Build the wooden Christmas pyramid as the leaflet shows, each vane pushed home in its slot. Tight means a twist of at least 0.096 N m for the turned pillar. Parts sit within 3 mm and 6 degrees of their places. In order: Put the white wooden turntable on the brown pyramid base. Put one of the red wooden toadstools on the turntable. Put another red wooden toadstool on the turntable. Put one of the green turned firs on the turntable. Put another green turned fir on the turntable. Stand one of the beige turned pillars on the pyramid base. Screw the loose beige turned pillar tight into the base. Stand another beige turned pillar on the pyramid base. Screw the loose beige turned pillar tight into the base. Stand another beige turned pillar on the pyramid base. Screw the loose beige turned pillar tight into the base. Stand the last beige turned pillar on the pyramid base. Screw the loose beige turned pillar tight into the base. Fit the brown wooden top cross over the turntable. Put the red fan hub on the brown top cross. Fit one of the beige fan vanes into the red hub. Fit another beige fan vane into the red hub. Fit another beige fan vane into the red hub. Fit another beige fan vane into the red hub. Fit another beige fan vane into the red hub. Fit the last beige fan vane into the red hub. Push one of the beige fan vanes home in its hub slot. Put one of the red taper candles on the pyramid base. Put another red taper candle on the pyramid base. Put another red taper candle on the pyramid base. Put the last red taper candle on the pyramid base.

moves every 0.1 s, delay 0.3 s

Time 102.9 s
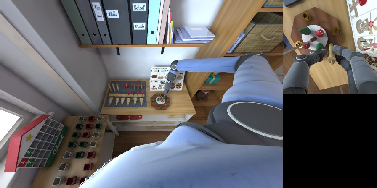C554 R571714411499600500539501592015t500481676i515518678m485518678e647578353 E477553

R500498500500466500500
R500498500500453500500
R501498499500450500500e497496504
R501498499500451500500
R501498499500451500500
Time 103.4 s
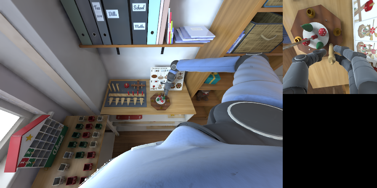C554 R571714411499600500517501599020t500478676i515521678m485520678e647578353 E477553

R500499499500450500500
R500499500500450500500e496494505
R500498500500450500500
R500497500500451500500
R500498500500451500500
